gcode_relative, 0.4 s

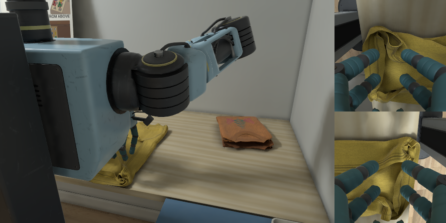R 240 -54 80, -12 4 -99, -99 2 12, 27, tips 19 -21 131, 19 22 131, -19 21 131, -19 -21 131. L 247 63 80, -12 -3 -99, 99 -3 -12, 25, tips 19 21 131, 19 -21 131, -19 -21 131, -19 21 131. Base. Camera -325 -361 465, 89 26 -38, 27 -96 -2

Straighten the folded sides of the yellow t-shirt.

T1 G91 G1 X-5.6 Y12.8 Z-7.7 A4.9 B-2.2 C-0.8 S27.1
T2 G91 G1 X0.6 Y-0.2 Z-6.1 A-4.3 B-1.9 C0.3 S25.8
